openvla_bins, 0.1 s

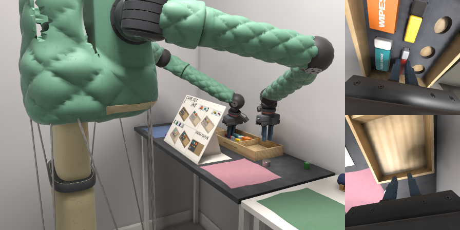R 464 115 1519, 1 98 21, 89 -10 43, 26. L 334 114 1791, -9 91 41, -90 10 -43, 13. Base. Camera 537, -1 -98 -21

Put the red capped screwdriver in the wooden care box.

128 128 128 128 128 128 60 128 129 128 128 128 128 0 128 128 128
